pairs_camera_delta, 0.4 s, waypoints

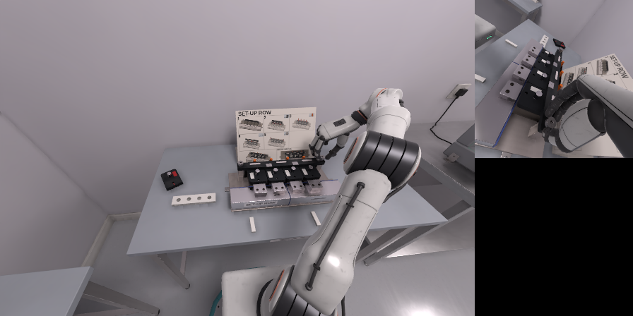R 398 -10 760, 0 74 67, -99 -7 8, 21, tips 22 44 177, 34 85 178, 9 87 178, -14 57 94, -30 56 84. Base. Head -6 42. Camera 1457, 0 -74 -67

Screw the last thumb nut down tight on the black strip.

position x=+1 y=+1 z=+0 rotation rx=-0.1 ry=+13.3 rz=+12.2 grip=-19 thumb thumb_x=+2 thumb_y=+17 thumb_z=-5 index index_x=-2 index_y=-8 index_z=-2 middle middle_x=-1 middle_y=-9 middle_z=-4 ring ring_x=+0 ring_y=+0 ring_z=-3 little little_x=+1 little_y=+0 little_z=-3 | base forward=+0 left=+0 turn_left=+0.0
